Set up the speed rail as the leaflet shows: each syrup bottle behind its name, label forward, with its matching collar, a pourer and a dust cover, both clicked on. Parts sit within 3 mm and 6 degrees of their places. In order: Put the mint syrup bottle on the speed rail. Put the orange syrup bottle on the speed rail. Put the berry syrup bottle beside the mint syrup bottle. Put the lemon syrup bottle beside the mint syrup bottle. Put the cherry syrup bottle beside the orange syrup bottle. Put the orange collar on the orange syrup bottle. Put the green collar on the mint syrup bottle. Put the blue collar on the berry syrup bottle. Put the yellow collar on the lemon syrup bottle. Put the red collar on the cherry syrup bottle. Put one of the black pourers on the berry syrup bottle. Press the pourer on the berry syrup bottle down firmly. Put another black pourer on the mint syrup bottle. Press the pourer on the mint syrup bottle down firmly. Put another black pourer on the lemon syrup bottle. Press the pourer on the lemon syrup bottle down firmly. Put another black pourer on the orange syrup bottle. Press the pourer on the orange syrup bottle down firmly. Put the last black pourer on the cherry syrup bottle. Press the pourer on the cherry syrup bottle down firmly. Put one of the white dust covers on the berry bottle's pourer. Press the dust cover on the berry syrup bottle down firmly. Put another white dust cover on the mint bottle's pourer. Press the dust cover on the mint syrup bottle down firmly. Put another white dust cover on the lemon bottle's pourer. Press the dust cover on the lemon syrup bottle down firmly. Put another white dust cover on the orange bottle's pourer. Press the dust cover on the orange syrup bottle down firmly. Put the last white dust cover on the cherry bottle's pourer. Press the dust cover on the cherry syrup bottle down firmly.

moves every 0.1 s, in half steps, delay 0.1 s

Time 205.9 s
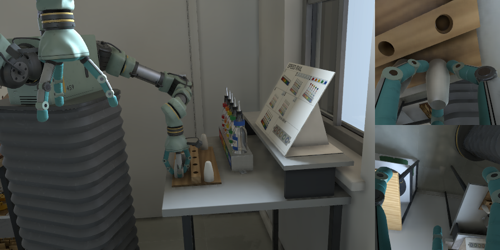C515 R442528410500600500535500594142t500418647i571541647m429541647e374449405 L488620528500600500514500401032t500524647i520488647m479488647e492551598

Lt500492497i490506495m509505496
Li489506495
hold
L497488501i491505496
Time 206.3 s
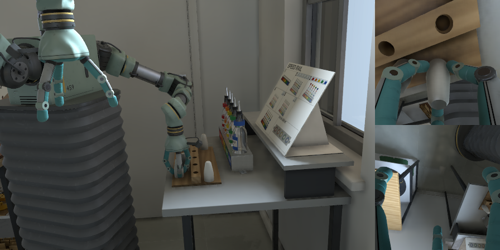C515 R442528410500600500535500594142t500418647i571541647m429541647e374449405 L488620528500600500514500401030t500524646i520489646m481489646e492551598

L499472502
L506442502e512474502
L515412505
L534384511
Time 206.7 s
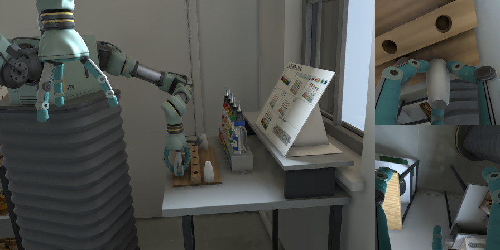C515 R442528410500600500535500594142t500418647i571541647m429541647e374449405 L488616528500600500514500401030t500524646i520489646m481489646e494548598

L557366519
L578360526
L595360532
L604364535
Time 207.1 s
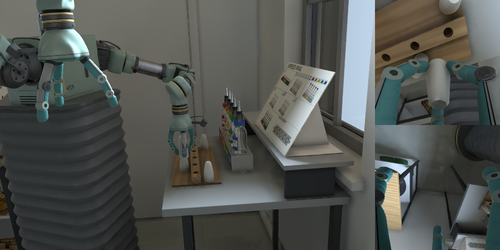C515 R442528410500600500535500594142t500418647i571541647m429541647e374449405 L497596531500600500514500401030t500524646i520489646m481489646e498533602

L611368535
L615372536
L616376537
L620378540
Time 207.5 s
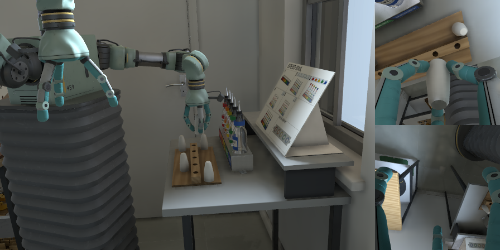C515 R442528411500600500535500594142t500418647i571541647m429541647e374449405 L515576536500600500514500401030t500524646i520489646m481489646e500518605

L621380540
L620386538
L616394537
L607416533
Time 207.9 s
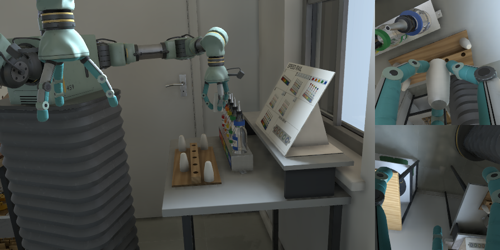C515 R442528411500600500535500594142t500418647i571541647m429541647e374449405 L534558542500600500514500401030t500524646i520489646m481489646e501505603

L591442530
L566476524
L539506515t500492497i491506496m508506496e508512477
L518522508e508522484
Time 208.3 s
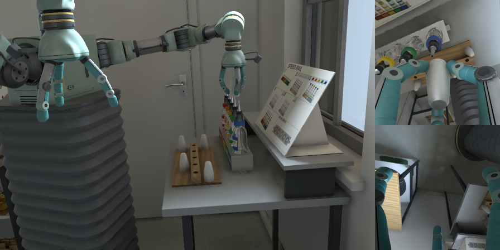C515 R442528411500600500535500594142t500418647i571541647m429541647e374449405 L548549546499600500514500401030t500524646i520489646m481489646e502500599

hold
hold
hold
hold
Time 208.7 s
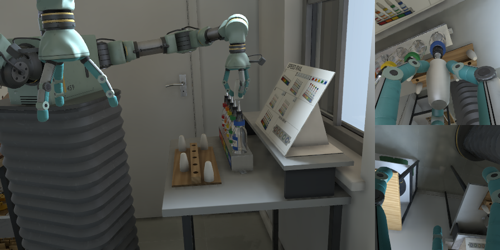C515 R442528411500600500535500594142t500418647i571541647m429541647e374449405 L550552547500600500514500401030t500524646i520489646m481489646e502502598

hold
hold
L497498503
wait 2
L497498503
hold
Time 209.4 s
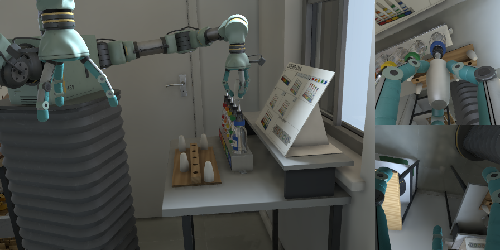C515 R442528411500600500535500594142t500418647i571541647m429541647e374449405 L550553547500600500514500401030t500524646i520489646m481489646e502502599

hold
L497516501
L497536501
L497562501
L497576501
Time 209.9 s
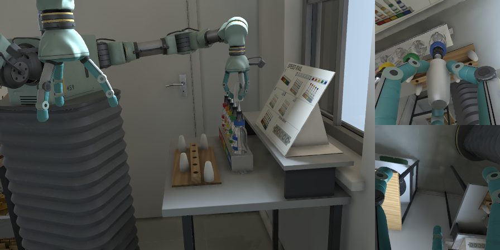C515 R442528411500600500535500594142t500418647i571541647m429541647e374449405 L550557547500600500514500401030t500524646i520489646m481489646e502505599

L497574501
L497562501
L497548501
L497538501
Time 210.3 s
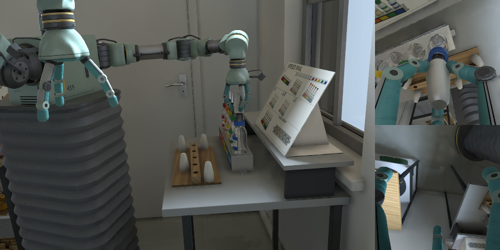C515 R442528411500600500535500594142t500418647i571541647m429541647e374449405 L550568547500600500514500401030t500524646i520489646m481489646e502511599

L497526501
hold
hold
Lt500491497m509505496
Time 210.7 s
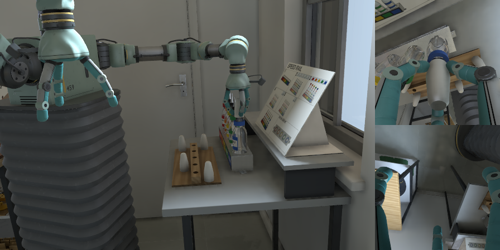C515 R442528411500600500535500594142t500418647i571541647m429541647e374449405 L550571547500600500514500401030t500524646i520489646m481489646e502513600

Lt500490496i489507495m510506495
Lt500489495i488508494m512507494
Lt500495498i494504498m506504498
Lt500501500i500500501m500500501
Lt500502500i501499500m499499500
Lt500503500i502499500m498499500
Lt500503500i503498499m497498499
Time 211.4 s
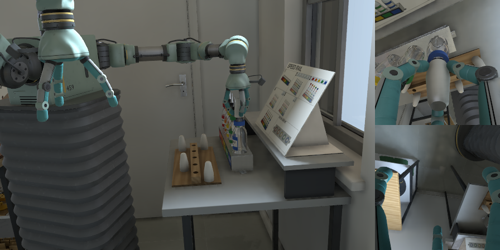C515 R442528411500600500535500594142t500418647i571541647m429541647e374449405 L550571547500600500514500401033t500526646i521488647m480488646e502513599

Lt500508500i507496500m492496500
Lt500508500i508495500m492495500
Lm493496501
hold
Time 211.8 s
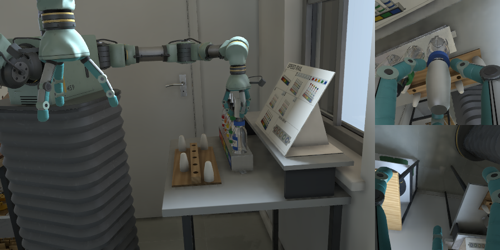C515 R442528411500600500535500594142t500418647i571541647m429541647e374449405 L550572547500600500514500401049t500534646i528484646m472484646e502513600

Li502499500
L497508501
L497528501
L497546501
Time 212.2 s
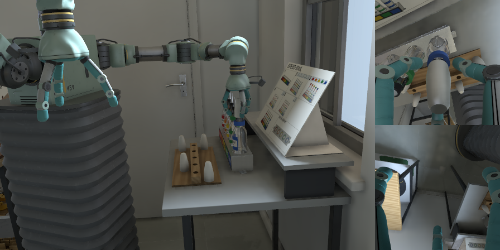C515 R442528411500600500535500594142t500418647i571541647m429541647e374449405 L550573547500600500514500401054t500535646i530483646m470483647e502514600

L497558501
L497558501
L497556501
L497544501
